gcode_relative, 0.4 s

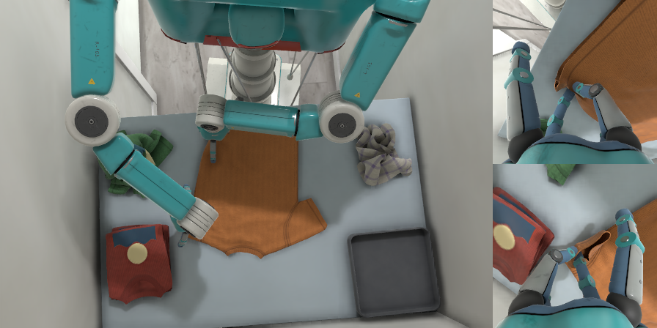R 511 -149 867, 0 -29 -96, 0 96 -29, 0, tips 0 -3 123, 76 0 122, 0 3 127, -75 0 122. L 273 -89 830, 1 -4 -100, -2 100 -4, 0, tips 0 5 123, 81 0 120, 0 -9 123, -80 0 120. Base. Camera 500 17 1932, -13 -1 -99, -8 100 0

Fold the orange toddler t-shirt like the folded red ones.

T1 G91 G1 X-5.9 Y29.5 Z19.4 A6.4 B-0.6 C0.5 S0.0
T2 G91 G1 X-0.5 Y7.9 Z9.9 A-4.4 B0.2 C0.0 S0.3
T2 M100 (index) -1.2 0.0 0.8
T2 M100 (ring) 3.4 0.0 2.0
